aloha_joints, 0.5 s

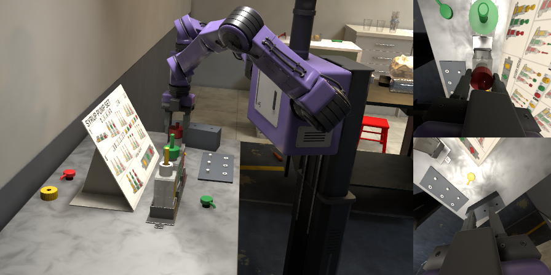R joints 90 106 110 135 -28 -131 40, 310 -389 261, 0 0 -100, 63 -78 0, 32. L joints 132 -12 58 92 -23 -68 158, 376 -120 182, 0 0 -100, 89 -45 0, 47. Torso joints 758. Base. Camera 666 1301 705, -25 -90 -35, -97 24 8
[2.305, -0.203, 1.017, 1.607, -0.398, -1.187, 2.762, 0.50, 1.570, 1.842, 1.916, 2.359, -0.493, -2.278, 0.693, 0.34, 0.758, 0.000, 0.000, 0.000]

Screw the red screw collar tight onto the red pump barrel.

[2.285, -0.225, 0.991, 1.612, -0.424, -1.138, 2.754, 0.39, 1.570, 1.842, 1.916, 2.359, -0.493, -2.278, 0.693, 0.34, 0.758, 0.000, 0.000, 0.000]
